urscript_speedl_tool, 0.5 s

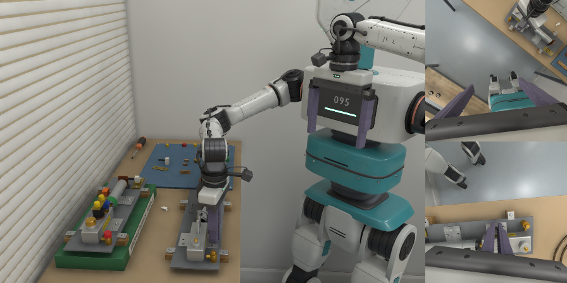R 3 633 879, 0 100 0, -30 0 -95, 8. L 303 340 891, 0 100 0, -65 0 76, 128. Base. Camera 664, 0 37 93, 100 0 0

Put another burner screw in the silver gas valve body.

speedl(in_tool([-0.001, 0.001, -0.004, 0.01, -0.01, -0.01]), a=5) # right
rq_move(210) # right
speedl(in_tool([0.000, 0.000, 0.000, 0.00, 0.00, 0.00]), a=5) # left
rq_move(0) # left
set_base([0.000, 0.000, 0.000])
